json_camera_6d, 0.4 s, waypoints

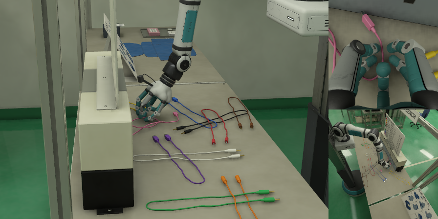R -76 25 1935, -54 83 13, 47 16 87, 26, tips 0 -23 147, 23 -7 146, 12 15 146, 13 -17 93, -19 -7 146. Base. Camera 716, 0 -94 -35
{"arm": {"position": [-0.076, 0.025, 1.935], "rotation": [-0.702, -0.531, 0.474, 0.465, 0.162, 0.870], "gripper": 0.026, "thumb": [0.000, -0.023, 0.147], "index": [0.023, -0.007, 0.146], "middle": [0.012, 0.015, 0.146], "ring": [0.013, -0.017, 0.093], "little": [-0.019, -0.007, 0.146]}, "base": [0.000, 0.000, 0.000]}

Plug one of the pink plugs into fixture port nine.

{"arm": {"position": [-0.076, 0.027, 1.935], "rotation": [-0.702, -0.530, 0.476, 0.467, 0.162, 0.869], "gripper": 0.025, "thumb": [0.000, -0.024, 0.148], "index": [0.024, -0.007, 0.147], "middle": [0.006, 0.012, 0.146], "ring": [0.013, -0.017, 0.094], "little": [-0.012, -0.002, 0.146]}, "base": [0.000, 0.000, 0.000]}
